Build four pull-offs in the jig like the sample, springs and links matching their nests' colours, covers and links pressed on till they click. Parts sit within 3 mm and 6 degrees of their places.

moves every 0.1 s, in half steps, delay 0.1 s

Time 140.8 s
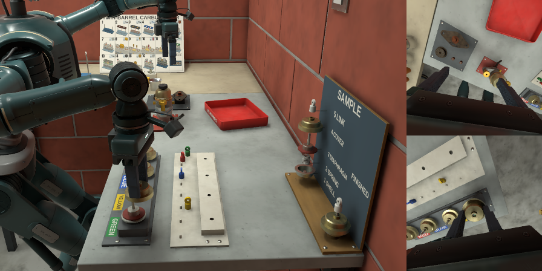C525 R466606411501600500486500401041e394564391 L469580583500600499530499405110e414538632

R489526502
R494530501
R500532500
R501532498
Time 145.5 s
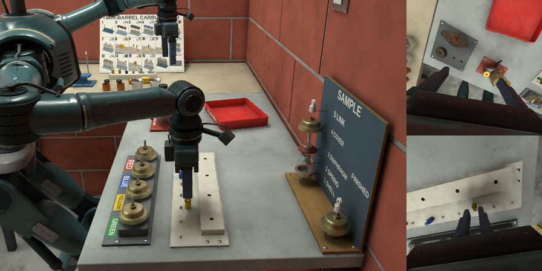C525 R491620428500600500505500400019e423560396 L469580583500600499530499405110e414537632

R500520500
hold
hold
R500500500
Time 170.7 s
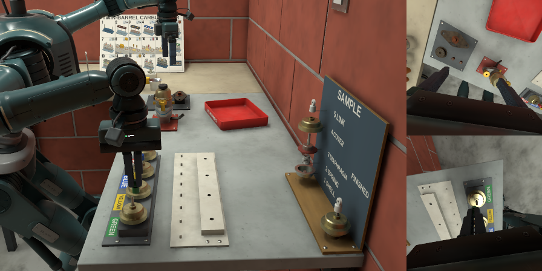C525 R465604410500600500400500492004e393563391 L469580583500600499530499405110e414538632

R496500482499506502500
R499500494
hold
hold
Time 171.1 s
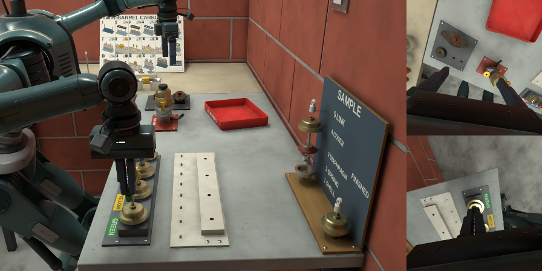C525 R464604406500600500400500496004e392563391 L469580583500600499530499405110e414537632

hold
R502500511
R500502523
R501502526
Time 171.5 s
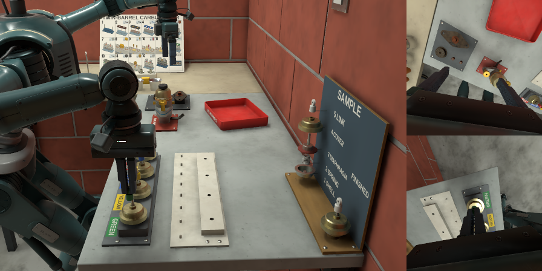C525 R464604408500600500400500496004e392563391 L469580583500600499530499405110e414537632

R499504522
R499506514
R500508507
R500510503
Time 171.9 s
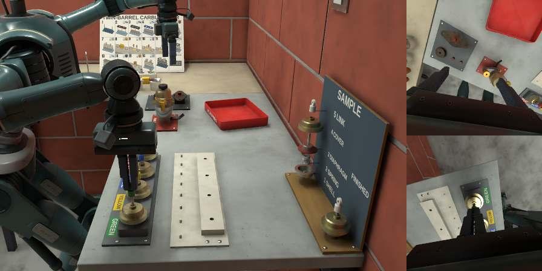C525 R464605412500600500400500496004e393563391 L469580583500600499530499405110e414537632

R502514501
R500516500
R500514497e493506500
R500508497501500498500e499510502
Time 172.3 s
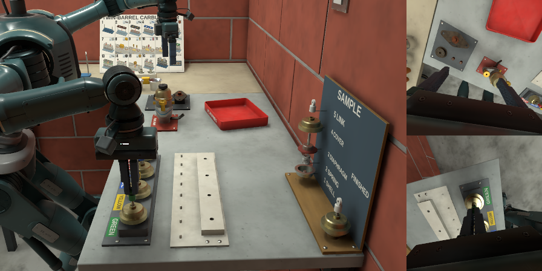C525 R464608412500600500400500496004e393563391 L469580583500600499530499405110e414537632

Re497506500
hold
R500504500
hold
R500510500
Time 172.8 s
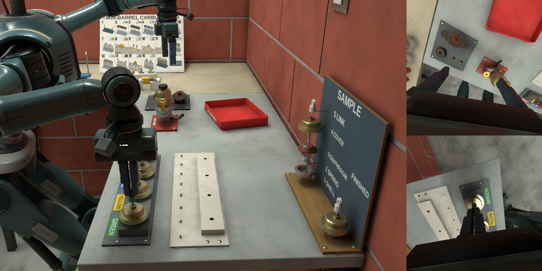C525 R464608412500600500400500496004e392564391 L469580584500600499530499405110e414537632

R500516500
R500522500
R500524500
R500524497
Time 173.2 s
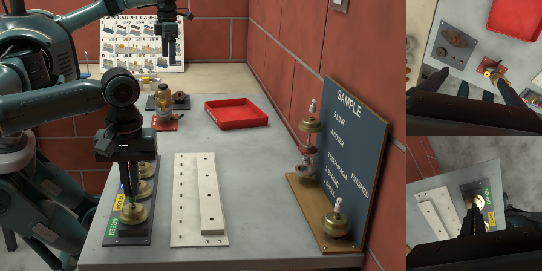C525 R464608412501600500400501496004e392563391 L469580584500600499530499405110e414537632

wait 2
R501516498
R498508499
R498504499
R500502500500500500512
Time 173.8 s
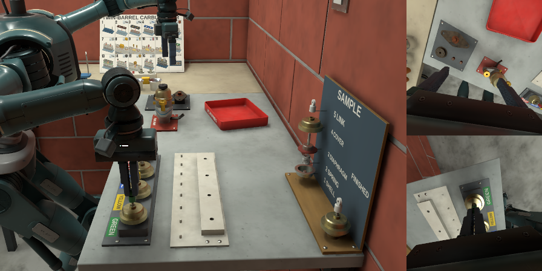C525 R464608412500600500400500496004e392564391 L469580584500600499530499405110e414537632

hold
hold
hold
R500496500
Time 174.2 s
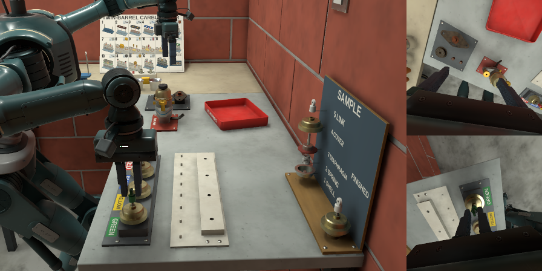C525 R464608412500600500400500496016e392563391 L469580584500600499530499405110e414537632

R498486499
R501470498
R503444500
R507424500500500500534e524478498
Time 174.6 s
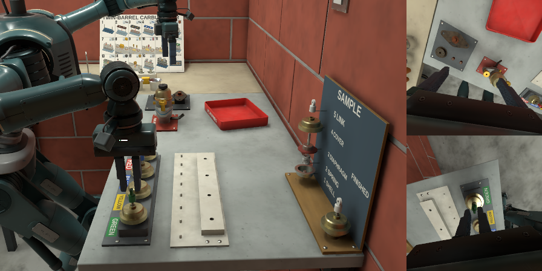C525 R464602411500600500400501496016e393563391 L469580583500600499530499405110e414537632

R519422502e534466498 Le500502500
R528436503e542466501 Le500502500
R528458503e536480502
R519476502e526490502
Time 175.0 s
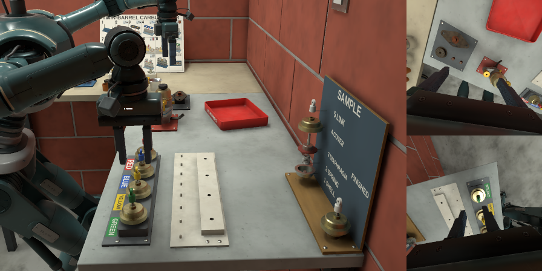C525 R469588412500600500400500496045e400557391 L469580584500600499530499405110e414538632

R510490500e512494501
hold
hold
hold
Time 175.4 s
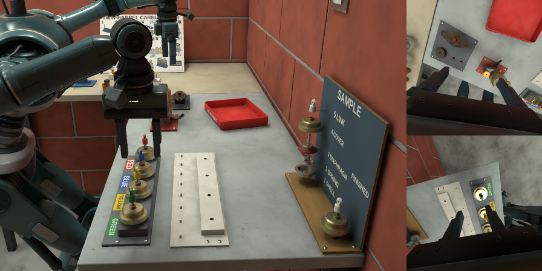C525 R470587412500600500400500496050e402556391 L469580583500600499530499405110e414537632

hold
hold
hold
hold
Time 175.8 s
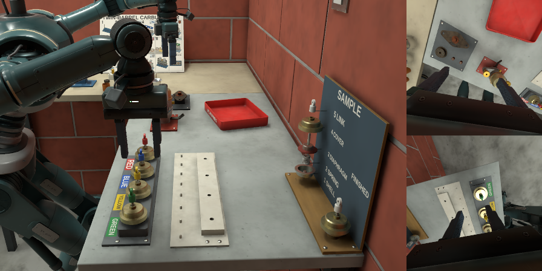C525 R470587412501600500400501496050e402556391 L469580583500600499530499405110e414537632

hold
hold
hold
hold
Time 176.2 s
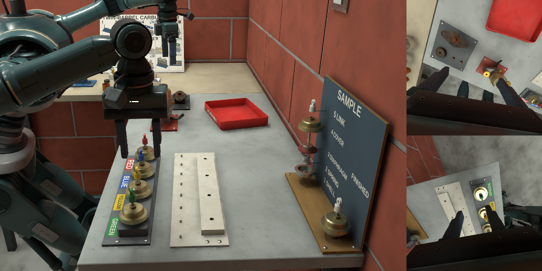C525 R470587412501600500400501496050e402556391 L469580583500600499530499405110e414537632

done
